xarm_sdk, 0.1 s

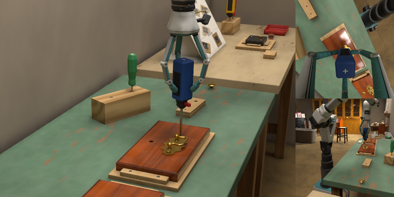R 414 103 1023, -2 -1 -100, -56 83 0, 40, tips 0 -28 198, 23 14 199, -21 13 199. Base. Camera -45 1257 1428, 41 -85 -33, -90 -44 1
arm.set_servo_cartesian([413.8, 102.7, 1022.7, 179.7, -1.3, -146.0])
arm.set_gripper_position(196)
arm.move_thumb(0.0, -28.3, 198.3)
arm.move_index(22.9, 14.4, 198.7)
arm.move_middle(-20.7, 12.7, 198.5)
base.move(0.0, 0.0, 0.0)

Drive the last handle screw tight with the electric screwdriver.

arm.set_servo_cartesian([414.4, 102.5, 1023.8, 179.7, -1.4, -146.1])
arm.set_gripper_position(122)
arm.move_thumb(1.0, -4.5, 191.4)
arm.move_index(-8.9, -5.8, 184.9)
arm.move_middle(4.1, -4.6, 189.0)
base.move(0.0, 0.1, 0.0)
